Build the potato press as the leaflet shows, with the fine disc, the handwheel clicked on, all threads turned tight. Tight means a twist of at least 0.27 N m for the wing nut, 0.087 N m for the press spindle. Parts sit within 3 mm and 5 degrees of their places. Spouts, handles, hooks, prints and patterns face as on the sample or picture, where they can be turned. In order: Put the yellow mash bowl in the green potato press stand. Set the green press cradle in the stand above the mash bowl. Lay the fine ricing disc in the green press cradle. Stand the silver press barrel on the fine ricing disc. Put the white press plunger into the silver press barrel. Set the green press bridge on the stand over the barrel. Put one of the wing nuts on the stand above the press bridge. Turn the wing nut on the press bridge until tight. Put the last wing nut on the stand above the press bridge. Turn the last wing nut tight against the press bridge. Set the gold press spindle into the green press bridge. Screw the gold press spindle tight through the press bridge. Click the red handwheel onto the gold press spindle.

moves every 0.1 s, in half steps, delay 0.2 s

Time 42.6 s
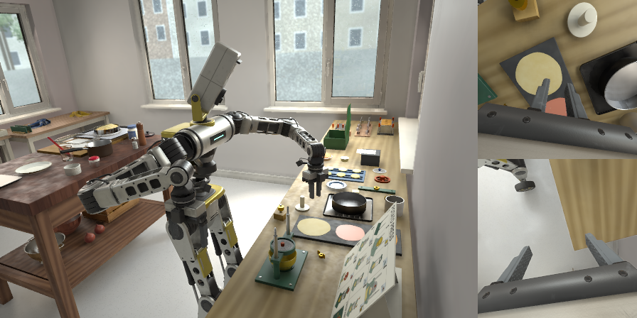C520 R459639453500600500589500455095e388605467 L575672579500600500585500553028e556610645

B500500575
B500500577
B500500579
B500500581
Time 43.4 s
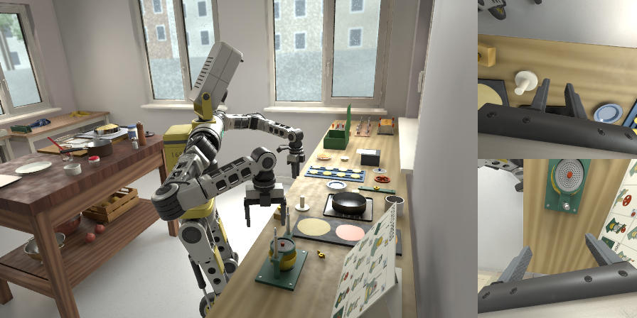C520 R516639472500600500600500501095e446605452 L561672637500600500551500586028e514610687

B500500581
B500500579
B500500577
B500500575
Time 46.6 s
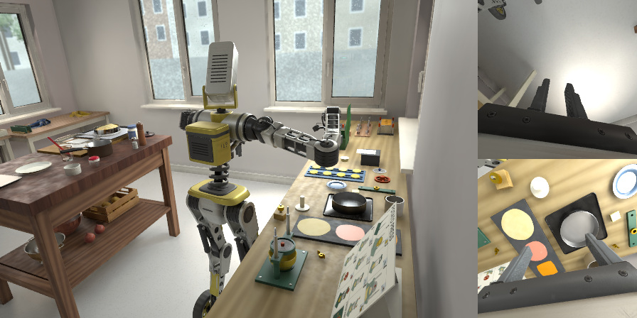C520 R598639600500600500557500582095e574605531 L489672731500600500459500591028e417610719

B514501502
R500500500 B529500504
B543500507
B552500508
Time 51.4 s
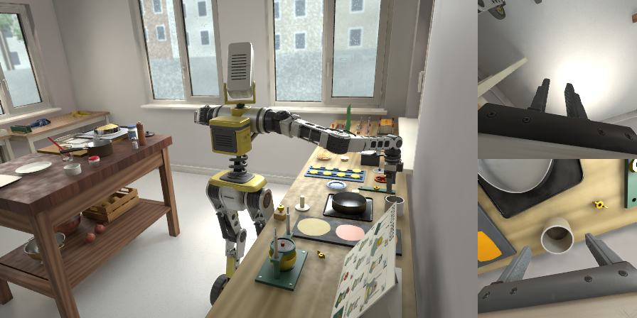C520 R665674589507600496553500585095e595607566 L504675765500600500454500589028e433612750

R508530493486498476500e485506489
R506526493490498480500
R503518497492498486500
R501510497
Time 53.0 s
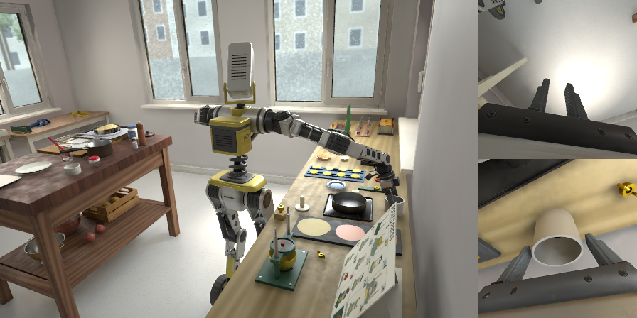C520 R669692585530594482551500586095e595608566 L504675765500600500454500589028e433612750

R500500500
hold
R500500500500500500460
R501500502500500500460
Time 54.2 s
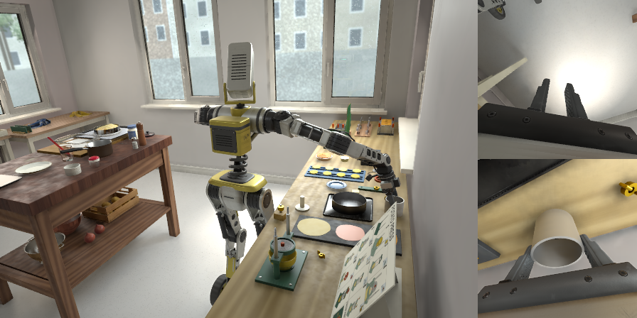C520 R669692585530594482551500586078e595608567 L504675765500600500454500589028e433612750

R491494504
R478486511
R469460515e471498475
R464432517e462500470
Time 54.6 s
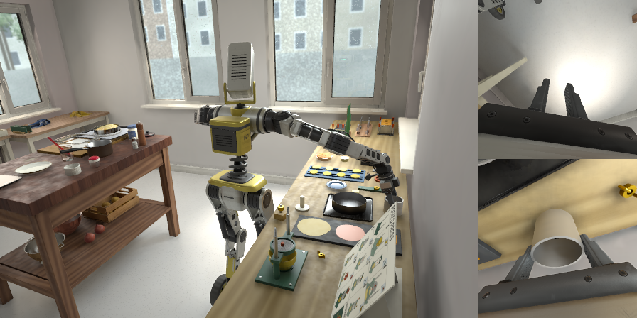C520 R668692586530594482551500586078e595608566 L504675765500600500454500589028e433612750

R463414526500502500500e466498475
R464408538501504502500e478490483
R463412554499508503500e496492495
R460420568498510501500e508494503
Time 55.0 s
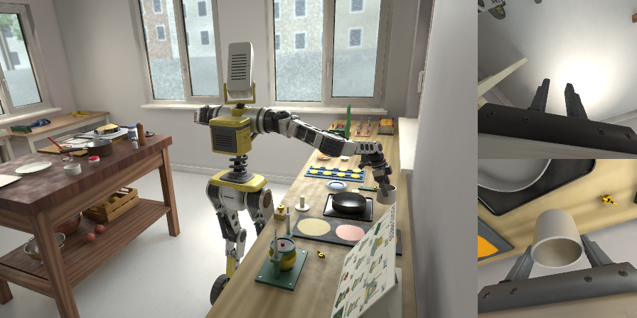C520 R660676591530594482552499585078e587607560 L504675765500600500454500589028e433612750

R458424577500510500500e520494513
R457426580501512502500e533492523
R458428582501512502500e539492527
R458428582500512500500e547488537
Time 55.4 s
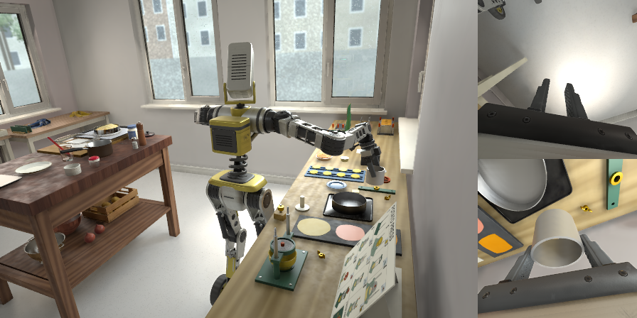C520 R651658606528594480558500581078e588606561 L504675765500600500454500589028e433612750

R458428582500512500500e554482547
R458428582500512500500e557478555
R459430579500512500500
R460436572501510502500
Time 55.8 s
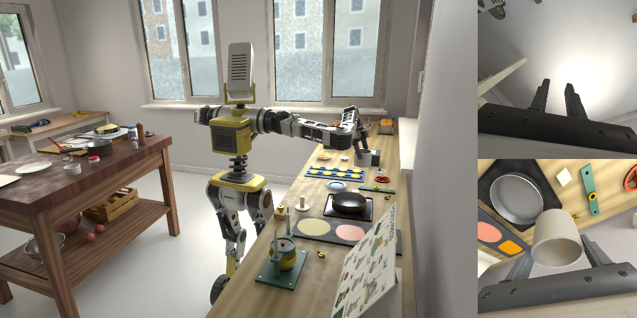C520 R642642623526594477565500576078e598603569 L504675765500600500454500589028e433613750

R475458545501506502500
R490480519500504500500e513484516
R497492508e505484507 Le498496501
R497494508e505488507
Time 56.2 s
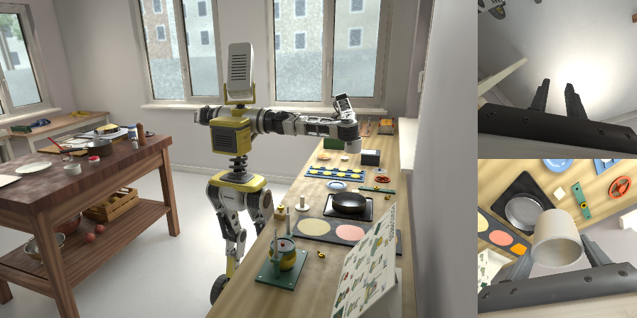C520 R635631636524594476570500571078e608598580 L504675765500600500454500589028e433613750

R495494509e505490507
R496490510e504492509
R495492509500502500500e505488507 Le501500502
R497492508e502488506 Le501500502
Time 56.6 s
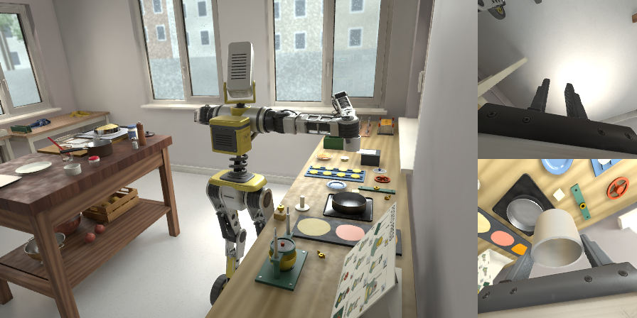C520 R634629638524594476571500571078e609595582 L504675765500600500454500589028e433612750

R497492508e503488507 Le499506503
R495492509e503492507
R495492509e503496507
Re501498502
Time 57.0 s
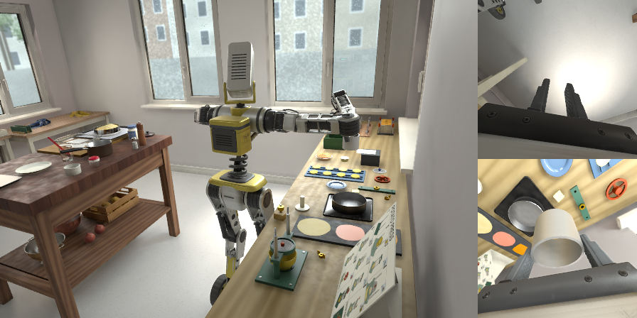C520 R633628639524594475571500570078e610593583 L504675765500600500454500589028e433612750

R500500500
hold
hold
B499500497
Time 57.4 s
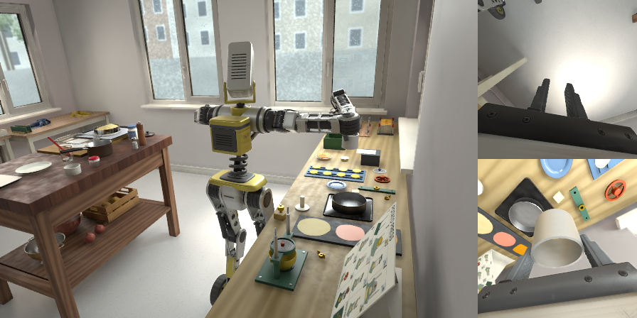C520 R633627640524594475571500570078e610592584 L504675765500600500454500589028e433612750

B497500490
B494500481
B491500472
R499498498500502500500 L502498499 B489500464
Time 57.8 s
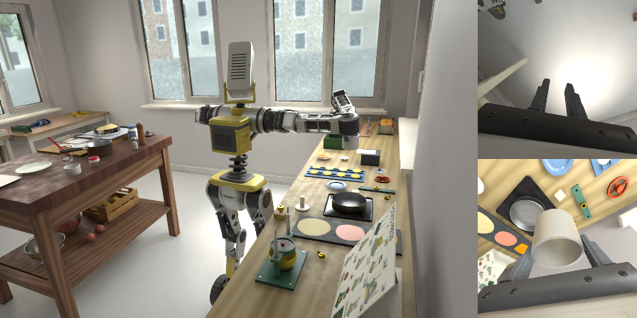C520 R632627637524594475573500569078e609592582 L506675764500600500456500590028e434612750

B486501456
R499500498 B484501448
B482501442
B480501436
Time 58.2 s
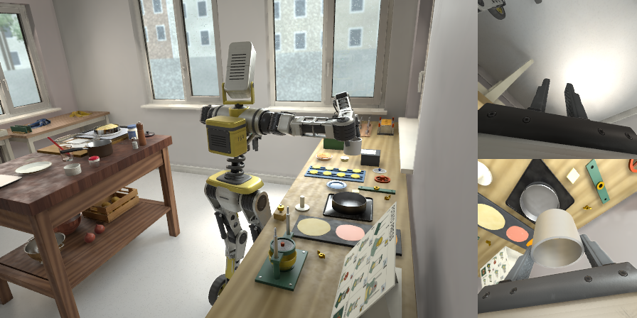C520 R628627615520594472581500559078e600592566 L518675757500600500467500594028e444612752

L502500499 B478501431
R499498498 B477502427
B476502424
B476502421
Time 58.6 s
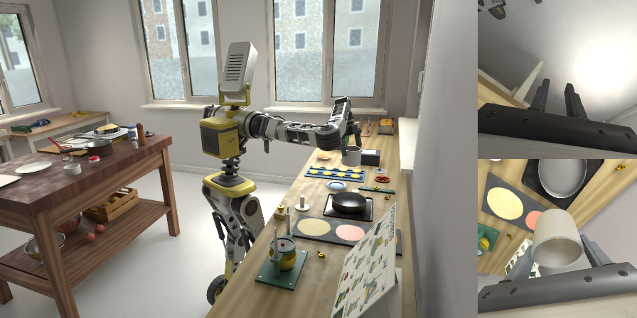C520 R614627580514594469591500541078e578592539 L536675742500600500487500599028e462612752

B476502420
B475502420
B475502421
B476501423
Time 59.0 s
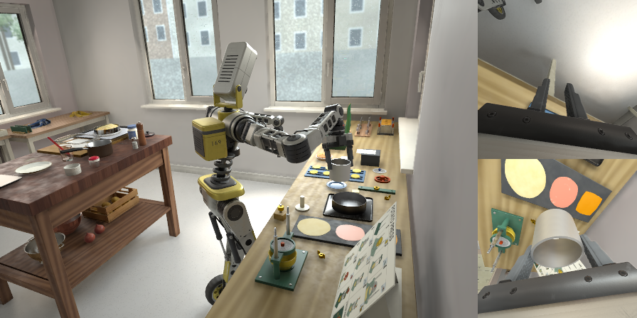C520 R589627544506594466598500518078e544592513 L553675719500600500511500599028e483612747

B477501426
B478502430
B480502434
B482501440
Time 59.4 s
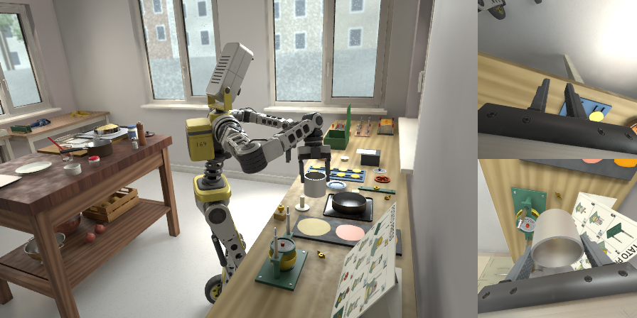C520 R558627515498594466600500494078e506592495 L563675695500600500534500594028e502612738

B483500447
B485500454
R501500502 L499500503 B488501461
B491501469
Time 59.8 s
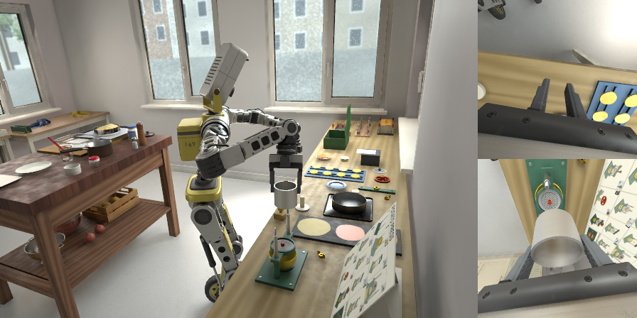C520 R529627499492594467597500477078e473592489 L567675675500600500551500586028e516612728

B493500478
B496500487
R503498501 L498500501
hold
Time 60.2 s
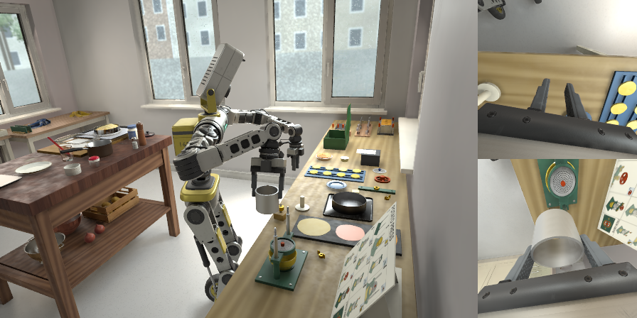C520 R515627494489594467595500468078e456592488 L567675665500600500558500582028e522612721

hold
hold
hold
R503500501500502500500
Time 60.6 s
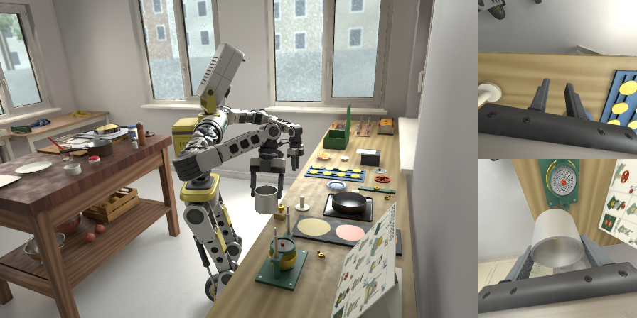C520 R515627494489594467595500468078e455592488 L567675665500600500558500581028e522612721

R505502502500504500500
R505504502500506500500e509502501
R505504502500506500500e506502500
R503504501500506500500e504502499
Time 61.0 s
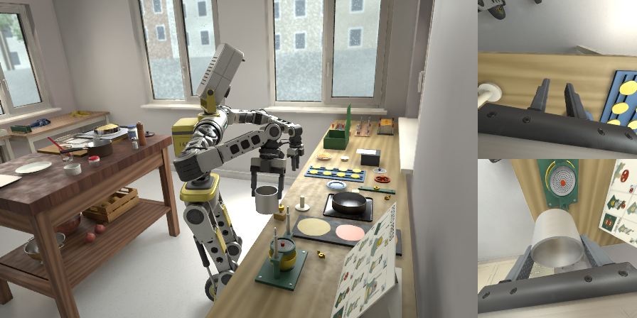C520 R516628494488594468594500466078e456593488 L567675665500600500558500581028e522612721

R503504501500508500500
R505502502500506500500
R513506506500510500500e508512499
R523514510500522500500e515380516
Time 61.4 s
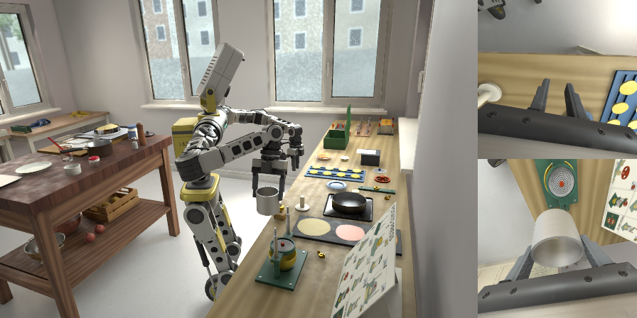C520 R517629494487594469592500461078e457593488 L567675665500600500558500581028e522612721

R530520511500530500500e529354523
R539532517501542502500
R552560522501556502500
R556584521496552501500
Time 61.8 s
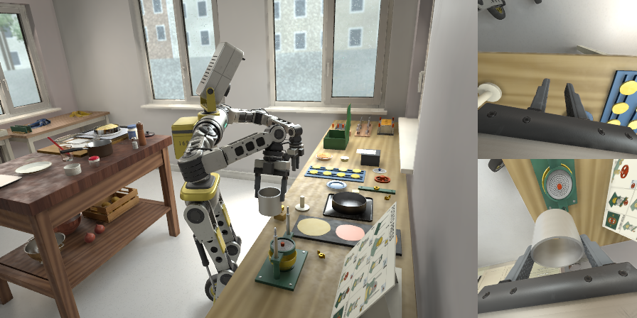C520 R518630495486594470590500456078e459593488 L567675665500600500558500581028e522611721

R533594513496532500500
R511598506498516501500
R503588503500508500500
R503570501
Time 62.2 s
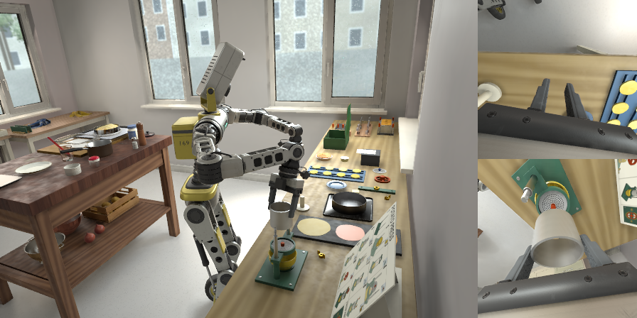C520 R527649499476594475571500430078e472597489 L567675665500600500558500581028e522611721

R501548502
R501530502
R500516500
R500506500
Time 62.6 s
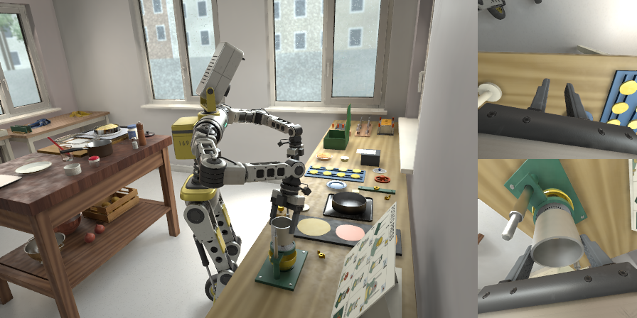C520 R528663499475594476570500428078e474600489 L567675665500600500558500581028e522611721

hold
hold
R500504500e497514499 Le501510502
R500508500
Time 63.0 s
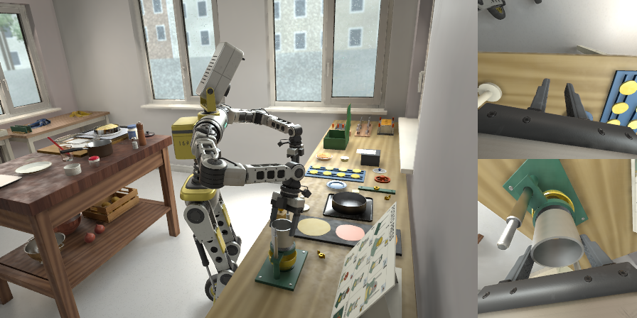C520 R528664499475594476570500428078e474601490 L567675665500600500558500581028e522611721

R500510500
R500510500
R500514500
R500512500
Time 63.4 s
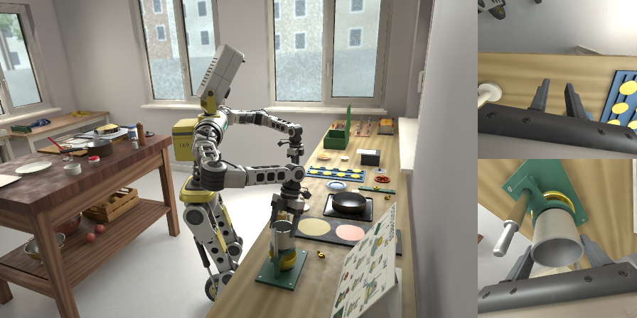C520 R528666499475594476570500428078e474603490 L567675665500600500558500581028e522612721

R500508500
R500506500
hold
hold
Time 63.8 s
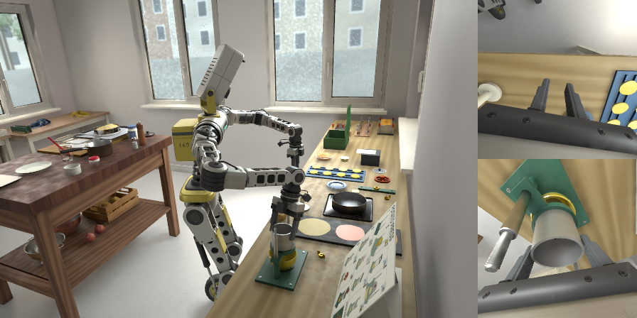C520 R528669499475594476570500428078e474603490 L567675665500600500558500581028e522612721

hold
R500500500500500500517
hold
hold
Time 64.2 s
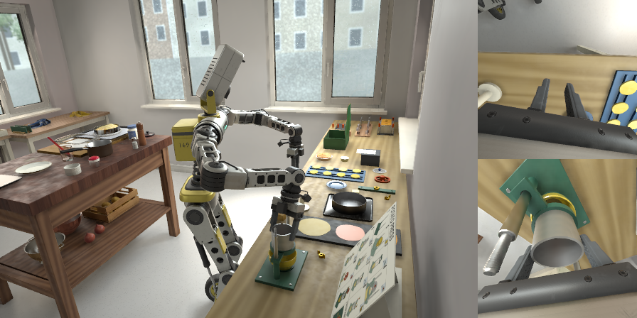C520 R528669499475594476570500428078e474604490 L567675665500600500558500581028e522612721

hold
hold
hold
R500482500
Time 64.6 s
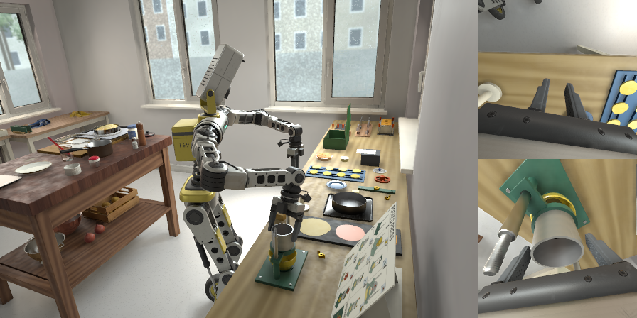C520 R528669499475594476570500428095e474604490 L567675665500600500558500581028e522612721

R501460502
R500434506
R503414514
R512414536501502497500
